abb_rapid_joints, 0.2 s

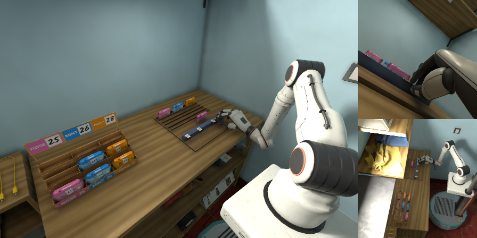R joints 51 64 110 -19 -115 43, 610 -270 868, 86 10 -50, 49 7 87, 1, tips 21 54 177, 34 76 178, 9 76 179, -14 57 94, -30 55 85. Torso joints 578. Base. Camera 56 459 1493, 65 -48 -59, -57 -82 4
MoveAbsJ [50.8,64.1,109.6,-19.1,-115.0,43.1], vmax, fine, tool0;
g_MoveTo 1.2;
Set_thumb [21.4,53.6,177.1];
Set_index [33.6,76.3,178.3];
Set_middle [9.1,75.9,178.8];
Set_ring [-13.9,57.3,93.8];
Set_little [-30.5,55.5,84.7];
Set_torso [578.4];
Set_base [0.0,0.0,0.0];

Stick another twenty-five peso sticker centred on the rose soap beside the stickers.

g_MoveTo 0.0;
Set_thumb [21.9,60.8,175.0];
Set_index [33.6,75.2,177.7];
Set_middle [9.1,73.6,176.8];
Set_ring [-13.9,57.3,92.3];
Set_little [-29.5,55.5,82.7];
Set_base [-0.1,0.2,0.0];
